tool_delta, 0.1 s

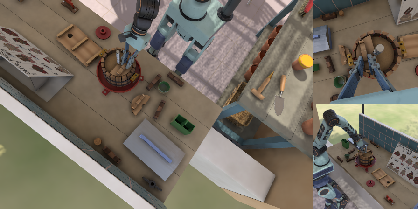R -11 823 415, -24 92 -32, -80 0 59, 15. Base. Camera 1019, 15 96 25, 99 -16 0

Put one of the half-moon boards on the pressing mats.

R500500500500500500510 B500500500
